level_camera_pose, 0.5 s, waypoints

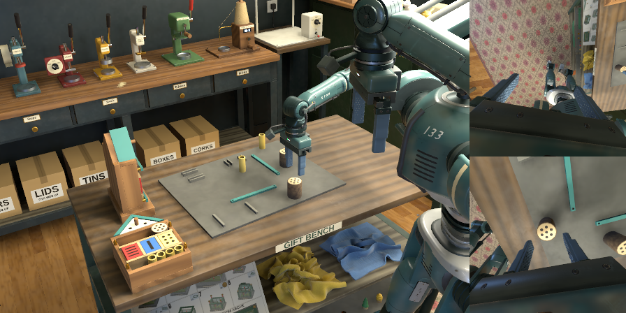R 154 818 1422, 0 100 -1, -46 0 89, 59. L 217 399 814, 0 100 0, -7 0 100, 110. Base. Camera 935, -2 48 88, 100 5 0
R539704606500600499454500589059 L554600454500600500493500600110 B500500500

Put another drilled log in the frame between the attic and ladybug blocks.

R538716605499600499454500589059
